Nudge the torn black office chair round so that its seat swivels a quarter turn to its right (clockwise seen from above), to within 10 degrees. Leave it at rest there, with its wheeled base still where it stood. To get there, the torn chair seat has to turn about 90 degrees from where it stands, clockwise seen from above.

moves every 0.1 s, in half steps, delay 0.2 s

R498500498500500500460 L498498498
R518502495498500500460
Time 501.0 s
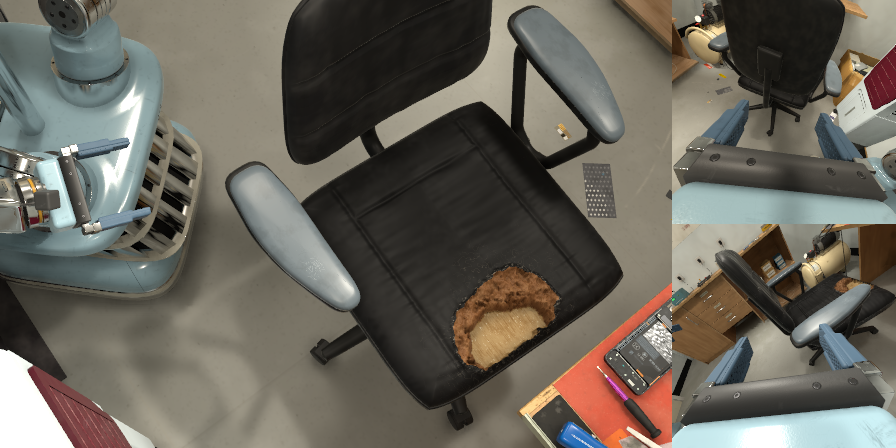C568 R435759371586531540530533410094e314751385 L455753500563544436430496428094e342754537

R547506489496500501460 L498498498
R576510481494498503460 L497498496
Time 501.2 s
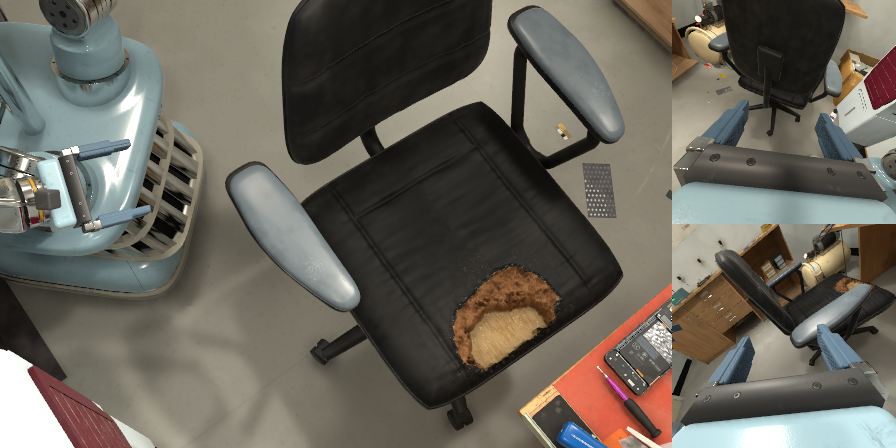C568 R436759372586531540530533410081e315751385 L455753501563544436430495428094e342754538

R591514475492498503460
R601518469490498503460
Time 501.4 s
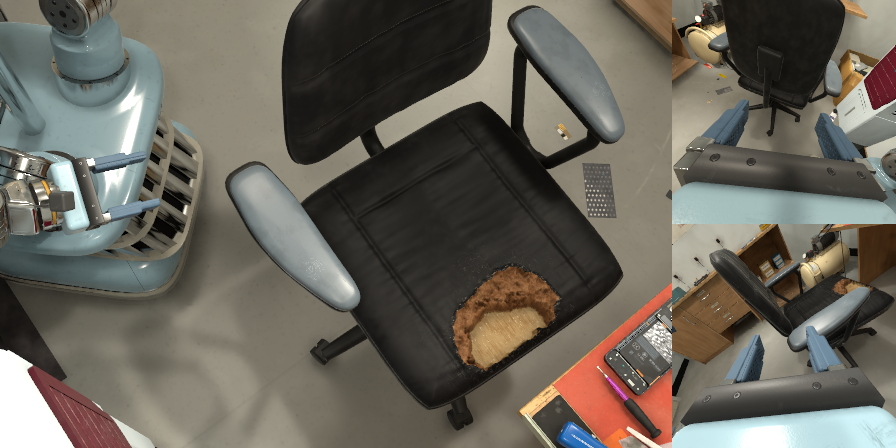C568 R442759370586532540530531410053e318749383 L455753501563544436430495428094e342754538

R604520465490498503469
R602522461492498503500
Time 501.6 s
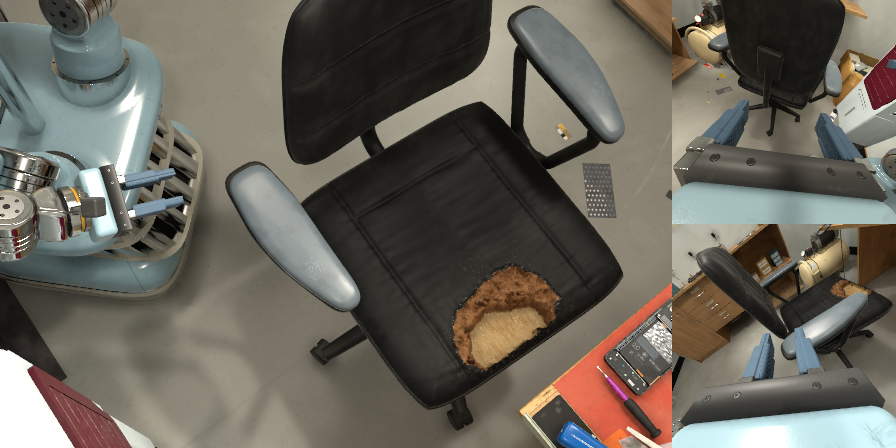C568 R451761368585535540531529409024e326744378 L455753500563544436430495428094e342754538

R601524455490500503500
R596528452490500501500
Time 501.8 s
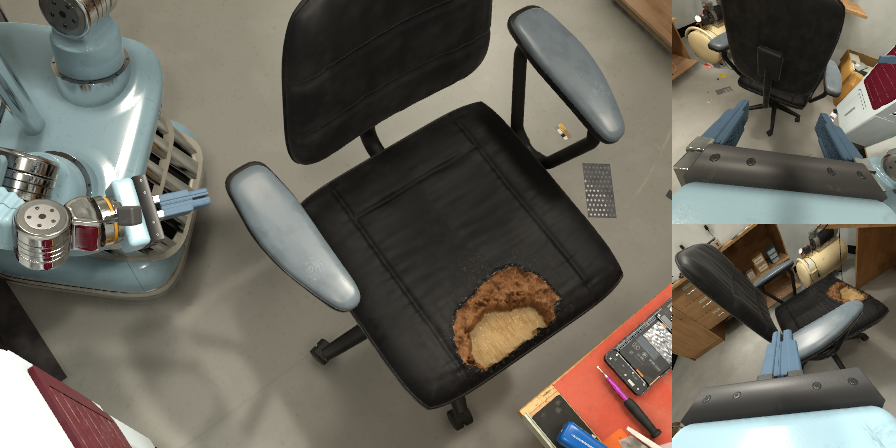C568 R462763364584538540531526409000e336741373 L455753500563544436430495428094e342754538

R596532448490500501500
R593536444490500503500
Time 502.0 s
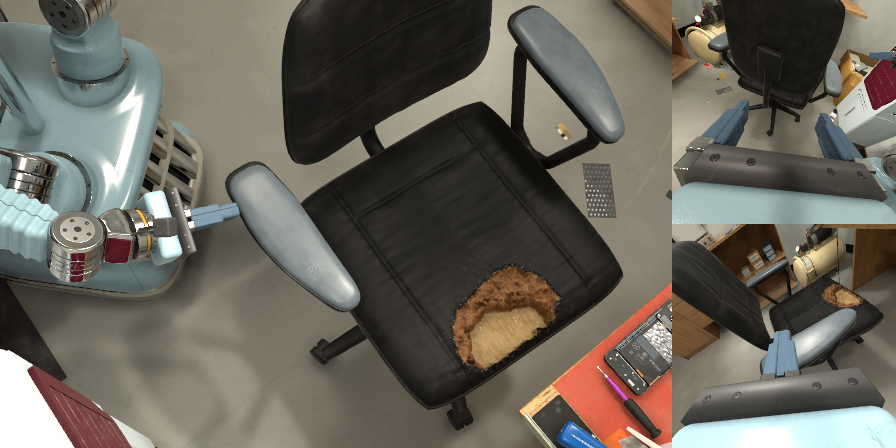C568 R473766360583541539532524408000e347738369 L455753501563544436430495428094e342754538

R591536443490498503500
R584540439490498503500
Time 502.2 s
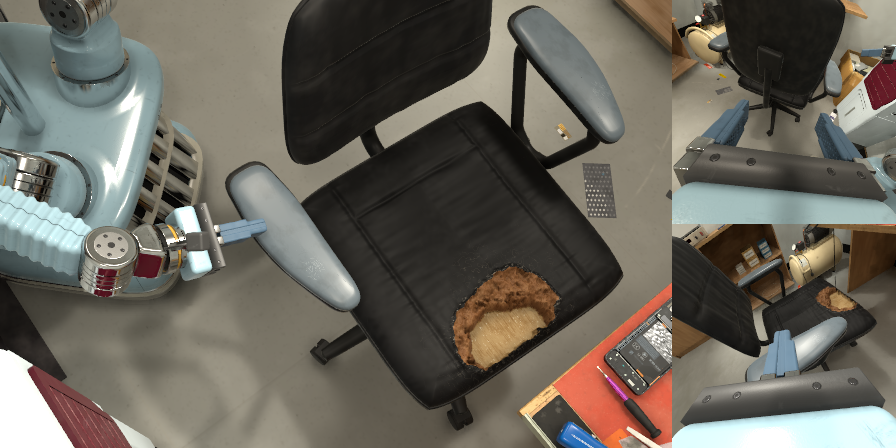C568 R482770355582543538532521408000e358737365 L455753501563544436430495428094e342754538

R584546437490500503500
R580550436488500504500
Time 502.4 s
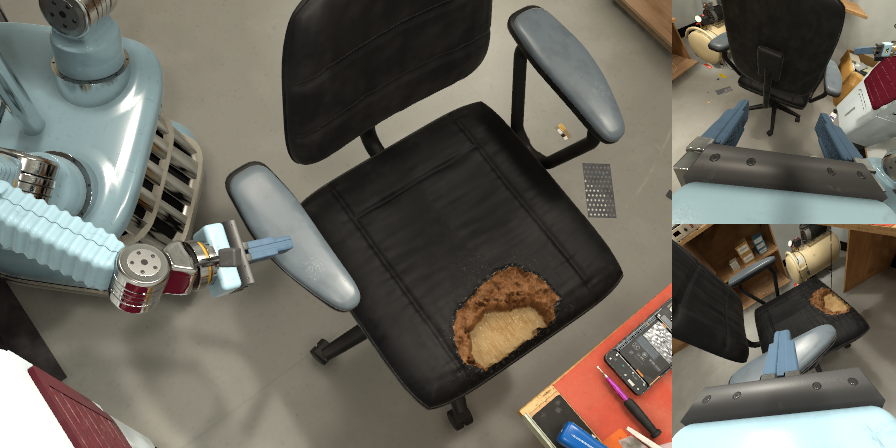C568 R492773350581545538533519407000e369738362 L455753501563544436430495428094e342754538

R576554437488500502500
R574560439488498502500
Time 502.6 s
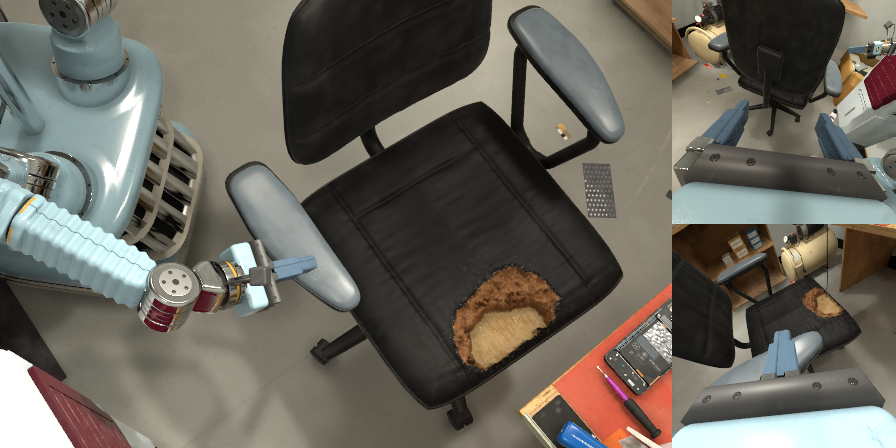C568 R500779344580548537533516407000e380740359 L455753501563544436430495428094e342754538

R573566443490498503500
R568574450488500504500
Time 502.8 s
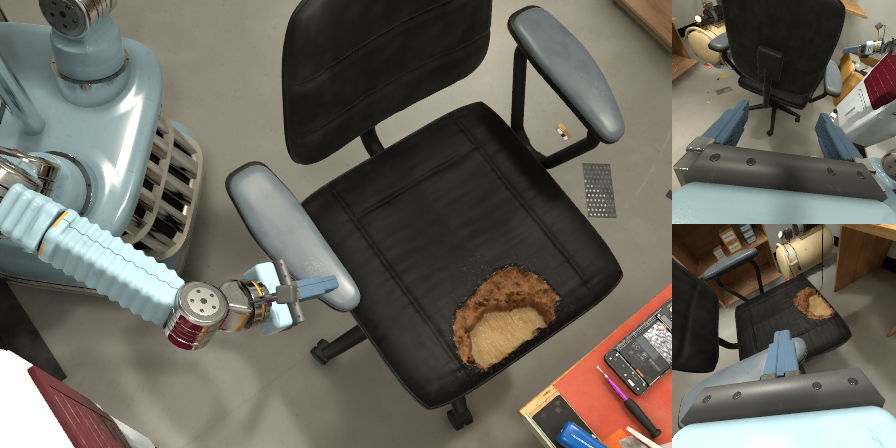C568 R508784338579550535534512407000e390743357 L455753501563544436430495428094e342754538

R563582461488500504500
R553578474490500503500
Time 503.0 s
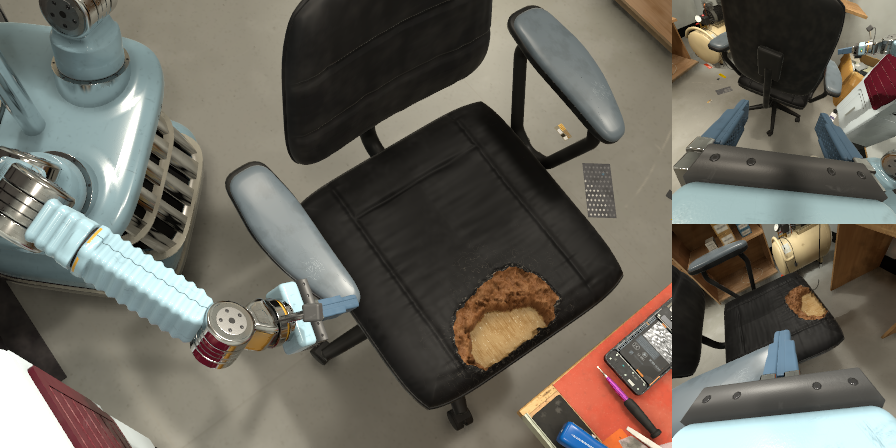C568 R516791332577553534535510407000e400748354 L455753501563544436430495428094e342754538

R539566490492500501500
R522542497494500501500
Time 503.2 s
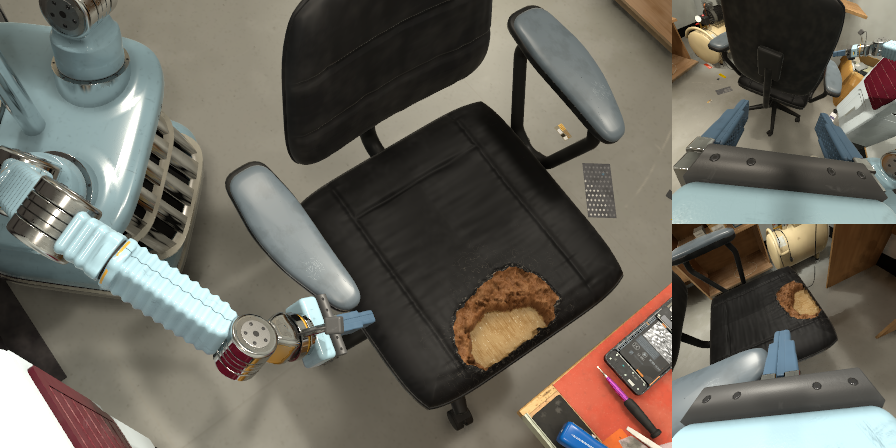C568 R522800329576556532535506407000e408754352 L455753501563544436430495428094e342754538

R508518499
hold
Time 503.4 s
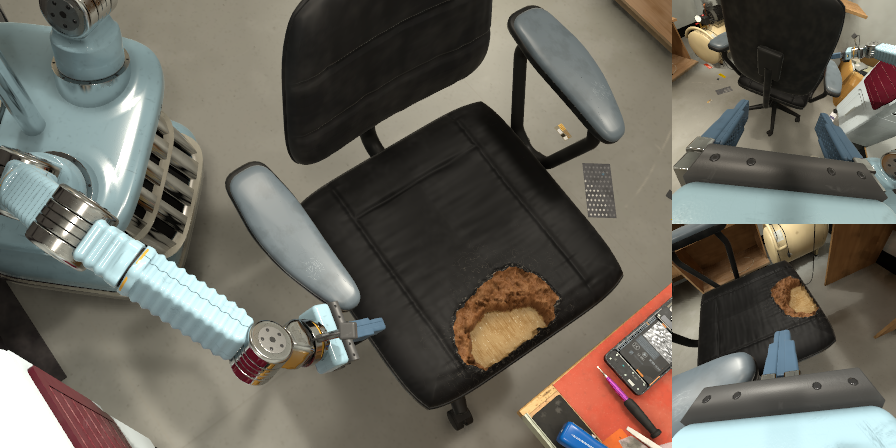C568 R526806329576557531535504406000e413758351 L455753501563544436430495428094e342754538

hold
hold
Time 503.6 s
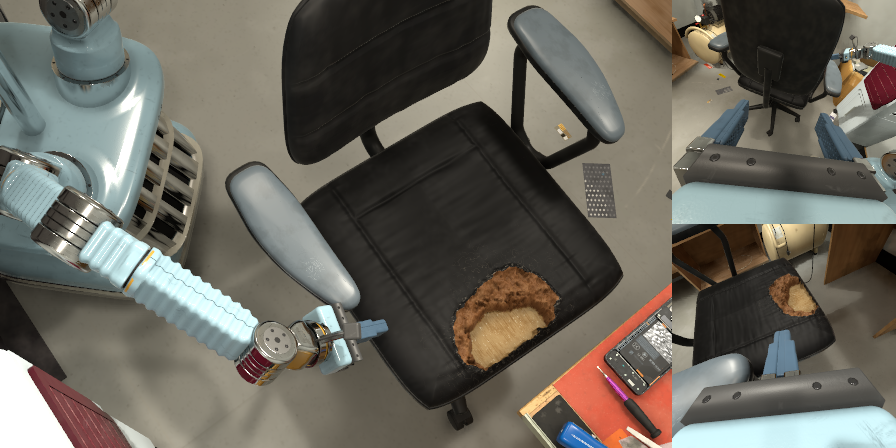C568 R527808328576558531535504406000e414759351 L455753501563544436430495428094e342754538

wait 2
R498498498
R495496497
hold
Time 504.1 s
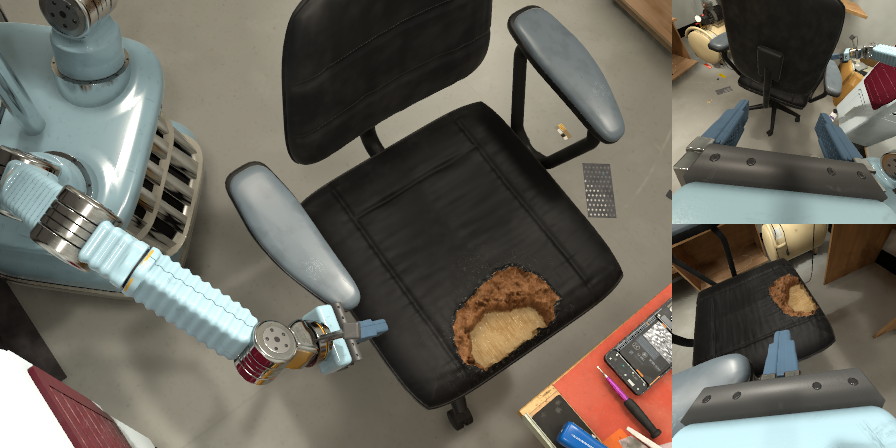C568 R527808328576558531535504406000e414759351 L455753501563544436430495428094e342754538

R498498498
hold
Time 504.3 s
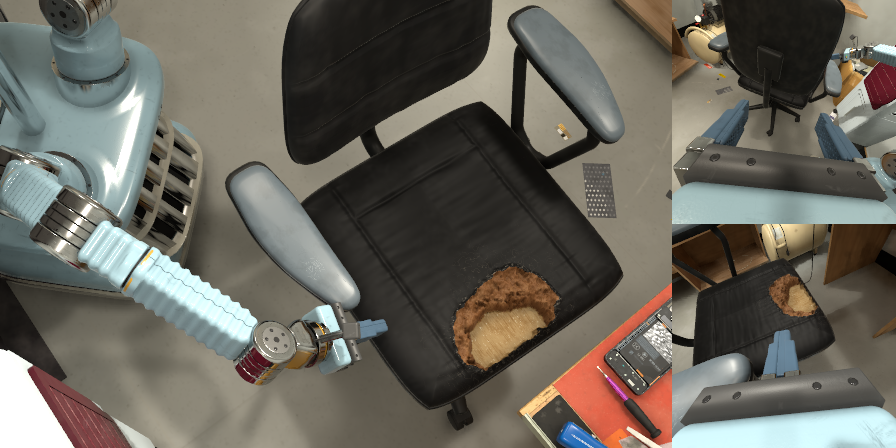C568 R526807328576557531535504406000e414759351 L455753501563544436430495428094e342754538

hold
R493502507500500498500
R486504516
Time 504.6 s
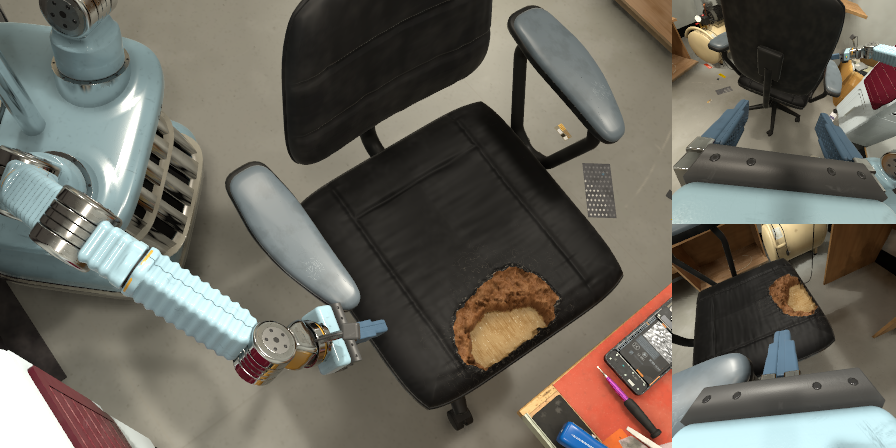C568 R527807328576558531535504406000e414759351 L455753501563544436430495428094e342754538

R479502521
R473500524
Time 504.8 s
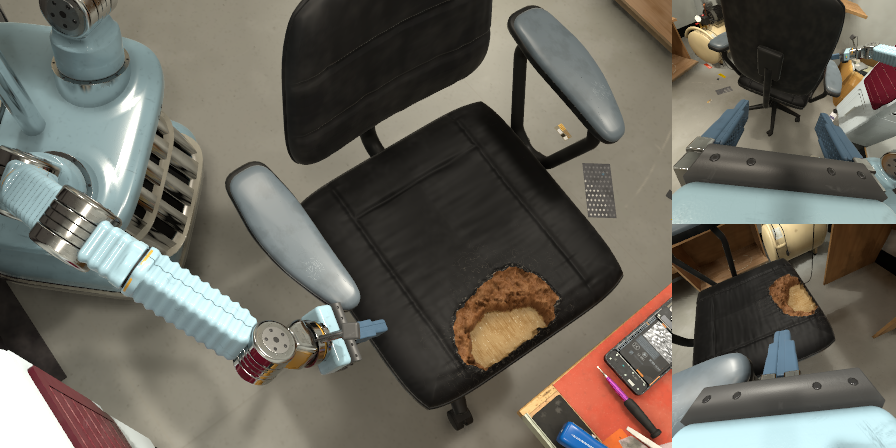C568 R526808329576557531535504406000e414758351 L455753501563544436430495428094e342754538

R469500525500502498500
R470498529
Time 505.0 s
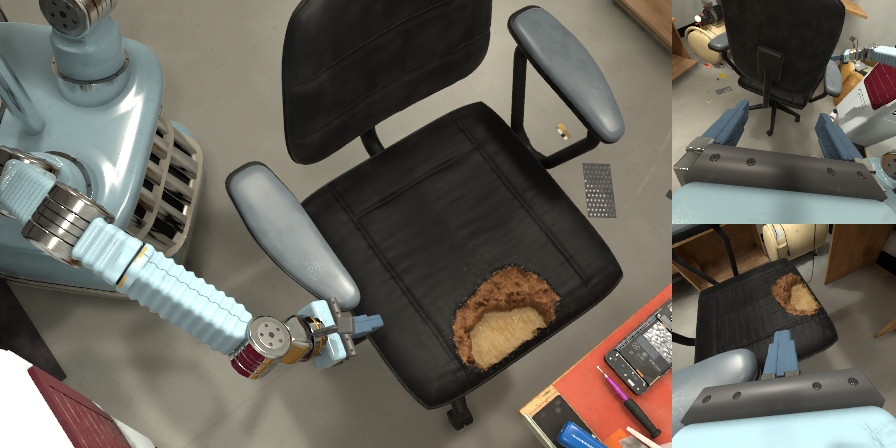C568 R524808331576557530535503406000e411756351 L455753501563544436430495428094e342754538

R468498533502502500500
R464498542502502500500
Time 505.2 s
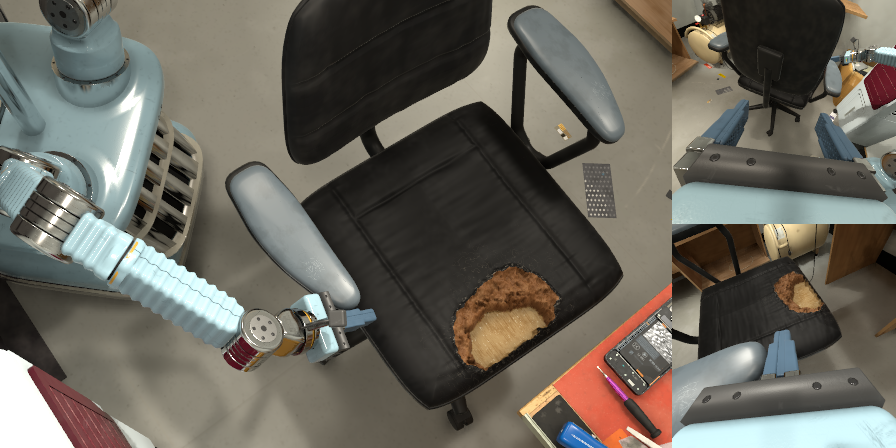C568 R521808334577556530534503406000e408753352 L455753501563544436430495428094e342754538

R459498550
R457498555500504500500
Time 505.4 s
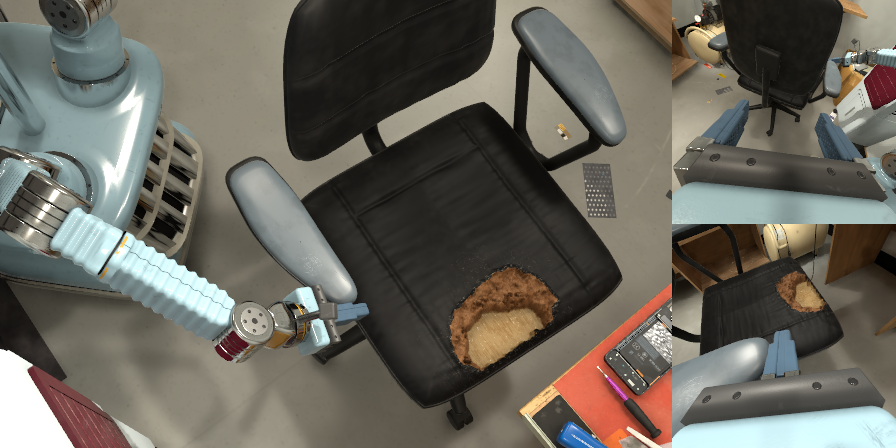C568 R518808336577556529533503406000e404751353 L455753500563544436430495428094e342754538

R456498563500504500500
R457498569500506500500
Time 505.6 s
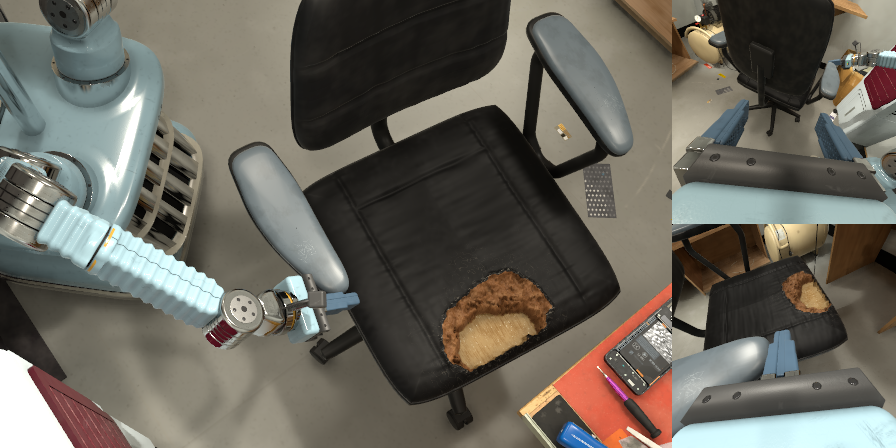C568 R515808341578556528532503405000e399748355 L455753501563544436430495428094e342754538

R458498575500506500500
R462498576500506500500
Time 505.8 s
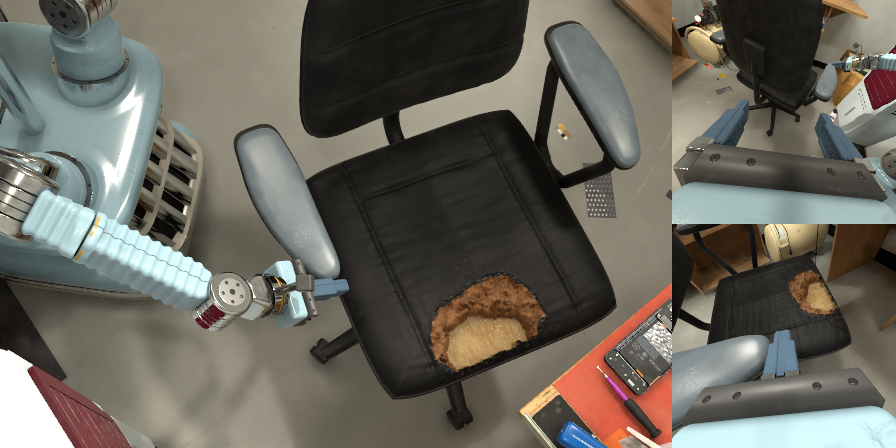C568 R510808347579556527530503405000e394744357 L455753501563544436430495428094e342754538

R467498578500506500500
R473498579500506500500
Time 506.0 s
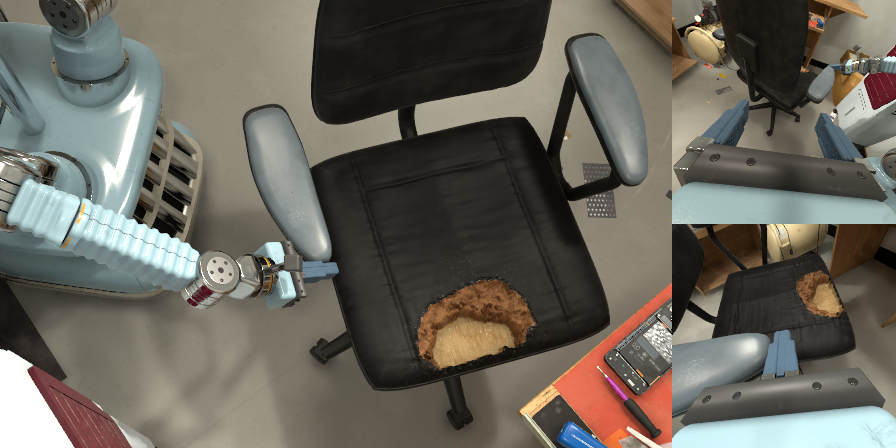C568 R506808354579556524528502404000e389742359 L455753501563544436430495428094e342754538

R479498578500508500500
R483498579500508500500
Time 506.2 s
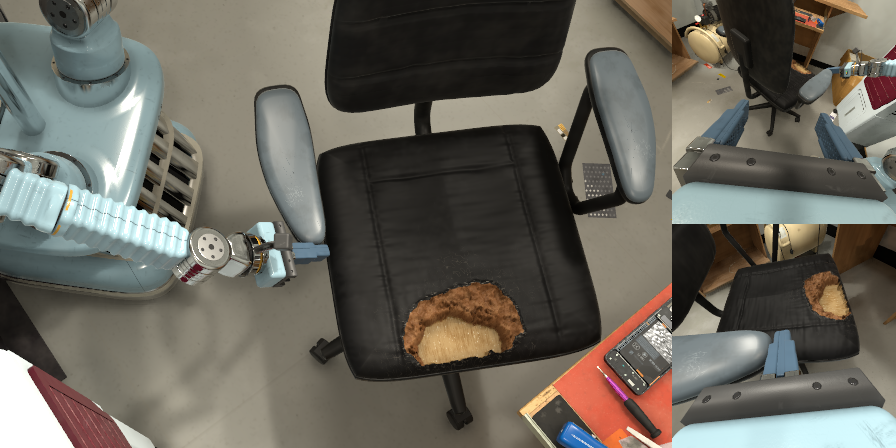C568 R503808362580556522525502403000e384740361 L455753501563544436430495428094e342754538

R490498582500508500500
R496498583500508500500
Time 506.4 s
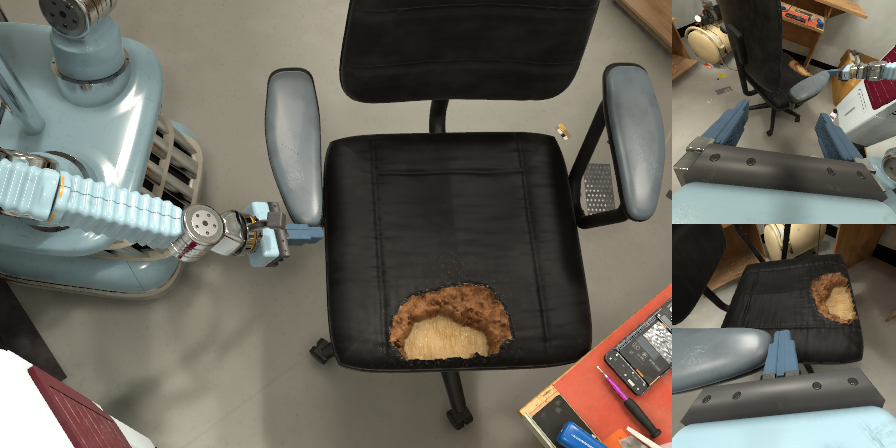C568 R501808370581556520522502403000e382739362 L455753501563544436430495428094e342754538

R502498583500508498500e521502503
R506500582500510498500e531504502
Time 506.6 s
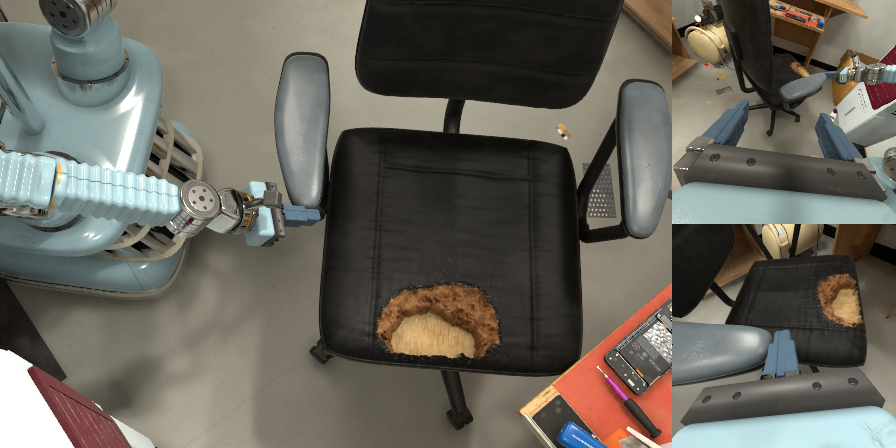C568 R500808379581556517519502402000e381738364 L455753500563544436430495428094e342754538

R511500579500510500500 L498498498
R516500581500510500500
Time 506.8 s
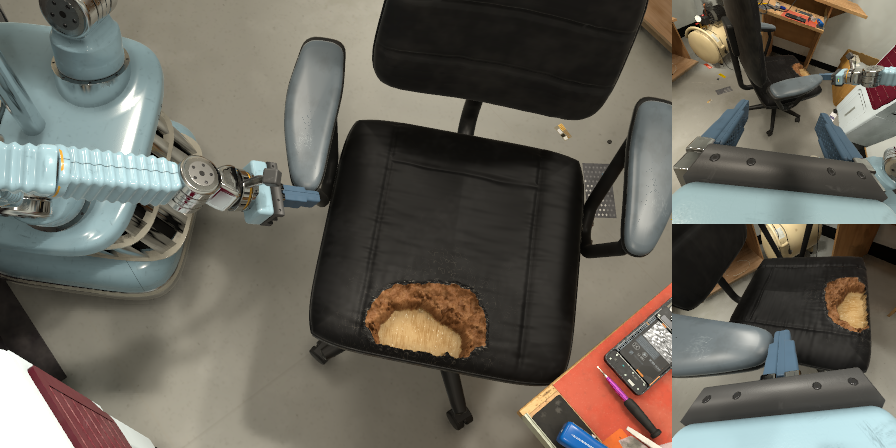C568 R500808387582556514516501401000e382738365 L455753501563544436430495428094e342754538

R521498578500512500500
R525498577500512500500
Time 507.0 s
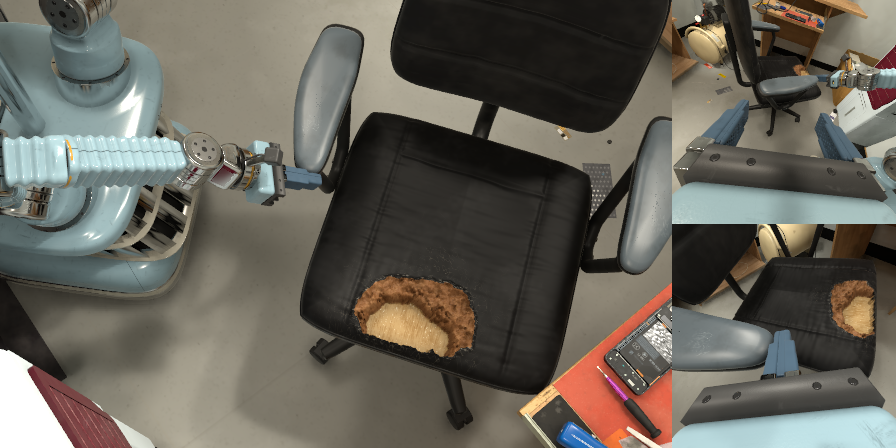C568 R501808395582556511512501401000e385738365 L455753501563544436430495428094e342754538

R531498574500512500500
R535498572500512498500
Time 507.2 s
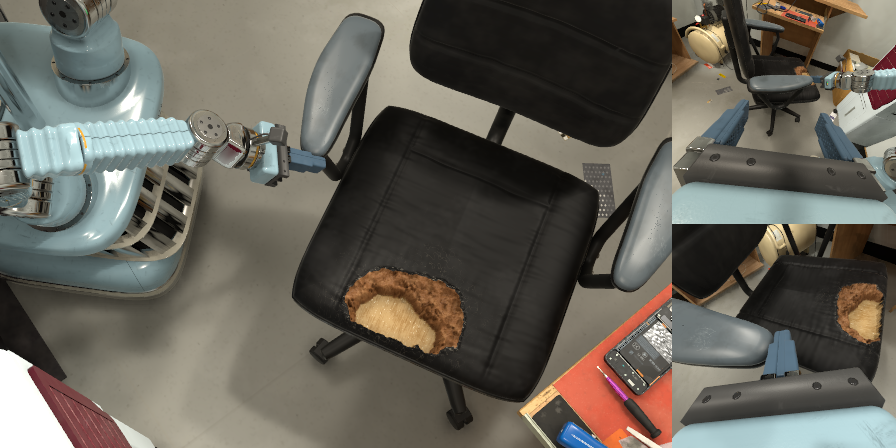C568 R503808403583556507508501400000e390739367 L455753501563544436430495428094e342754538

R539498571500512498500
R542498567500514500500
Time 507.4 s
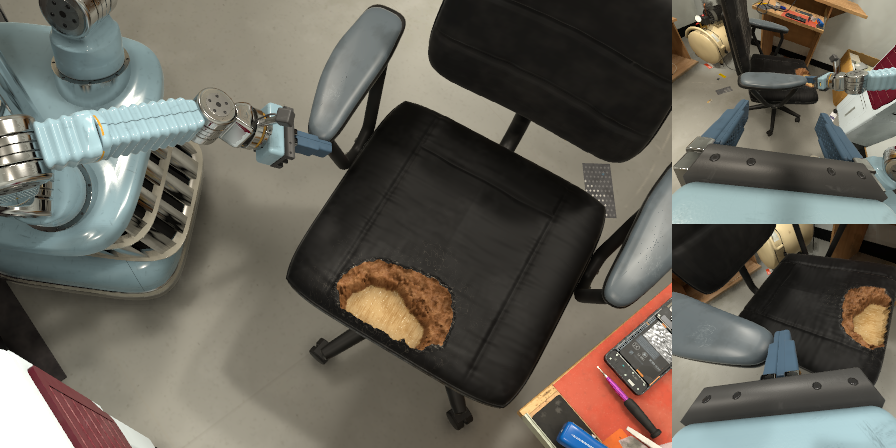C568 R506808411583556503503501400000e396740370 L455753501563544436430495428094e342754538

R543498560500512500500
R540498551500512500500
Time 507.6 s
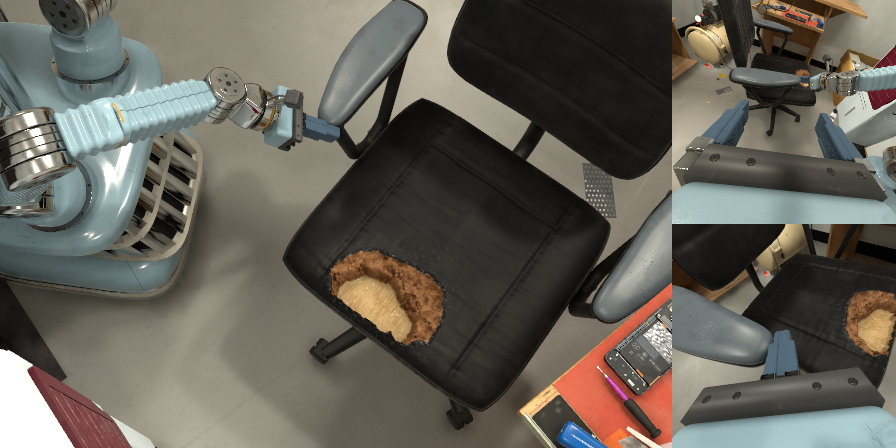C568 R509808418583556499499500400000e403741373 L455753501563544436430495428094e342754538

R536498541500510500500
R533498536500510500500
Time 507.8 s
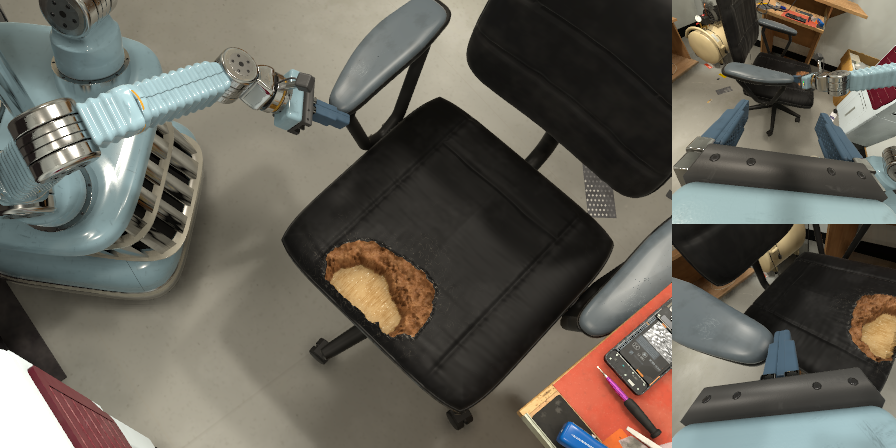C568 R514808424583556495494500400000e409744378 L455753501563544436430495428094e342754538

R528498528500508500500
R523498523500506500500
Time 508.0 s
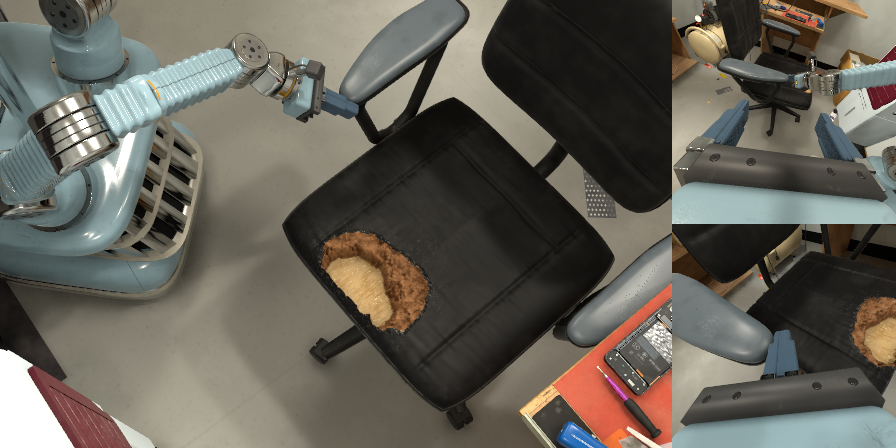C568 R518808429582556492490500401000e414746382 L455753501563544436430495428094e342754538

R518498516500504500500
R514498510
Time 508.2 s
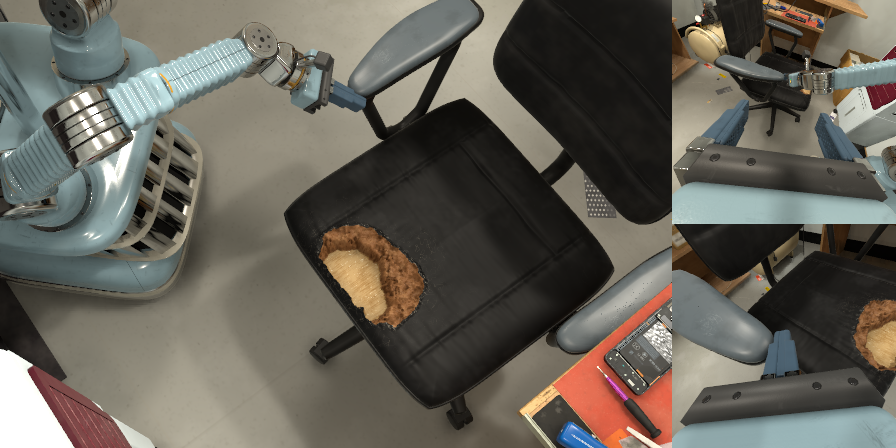C568 R521808432582557489487500401000e418748386 L455753501563544436430495428094e342754538

R507498505500502498500
hold
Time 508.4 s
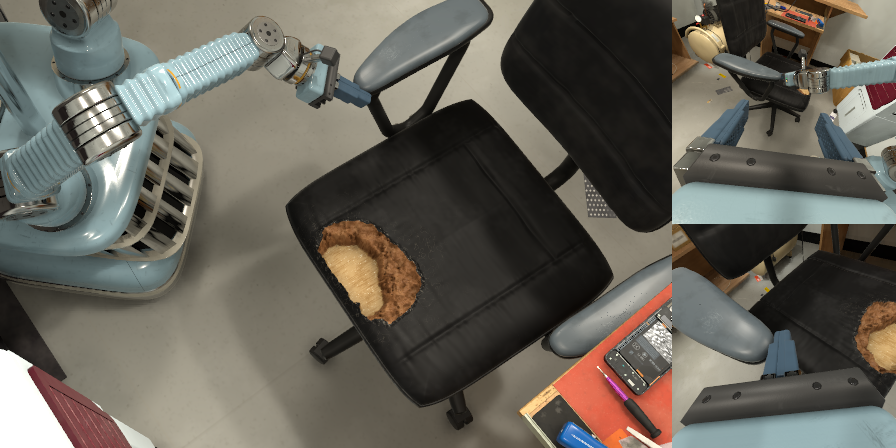C568 R523808434581557488485500401000e420749388 L455753501563544436430495428094e342754538

hold
hold
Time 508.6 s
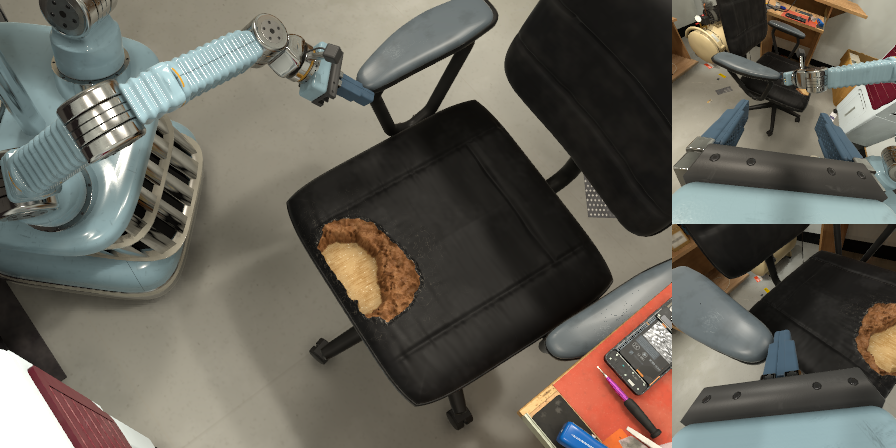C568 R524808435581557487484500401000e421750389 L455753501563544436430495428094e342754538

R478486489
R457472480
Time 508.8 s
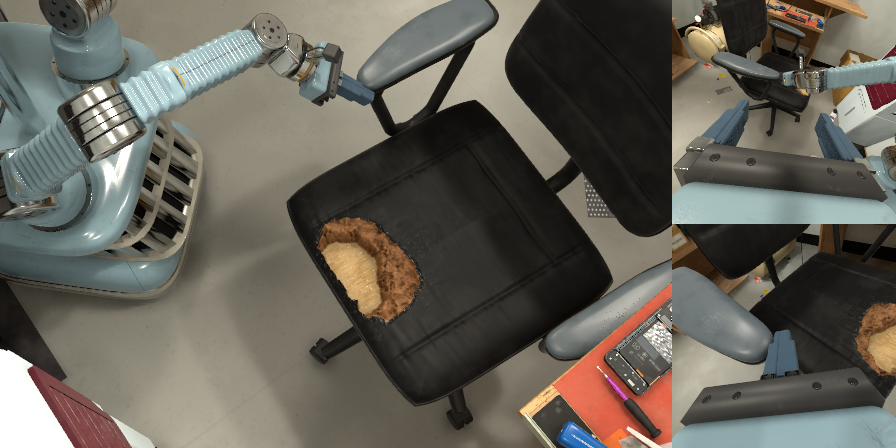C568 R524808435582556487484500401000e421750389 L455753501563544436430495428094e342754538

R435456471
R424450466500500500540
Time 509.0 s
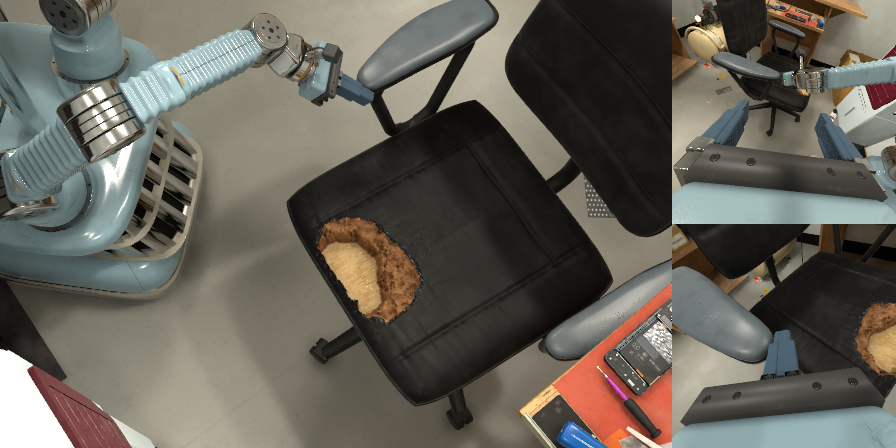C568 R523808434582556487484500401000e420749388 L455753501563544436430495428094e342754538

R416444464500500500540
R414446466500500502540
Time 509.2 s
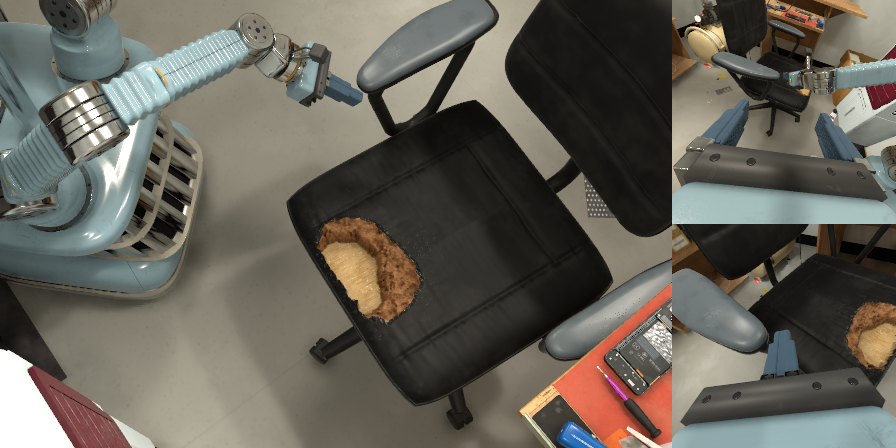C568 R517804432582556487484500401000e414745385 L455753501563544436430495428094e342754538

R415446468500502502540
R417446468500502502540
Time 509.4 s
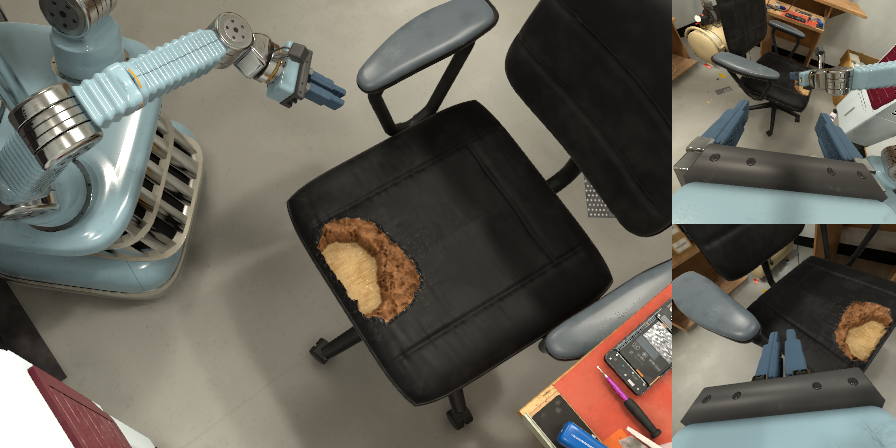C568 R508798428582556487485500401017e406741381 L455753501563544436430495428094e342754538

R427454472500500500540
R442462476500500500533
